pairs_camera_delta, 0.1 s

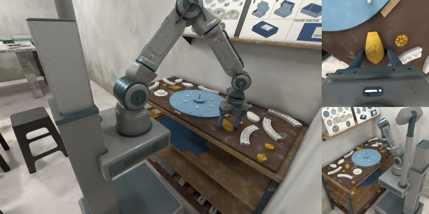R 327 87 736, -2 88 48, 100 0 3, 71. Base. Camera 458, 2 -87 -49

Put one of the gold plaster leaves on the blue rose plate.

position x=+0 y=-1 z=+0 grip=-23 | base forward=+0 left=+0 turn_left=+0.0
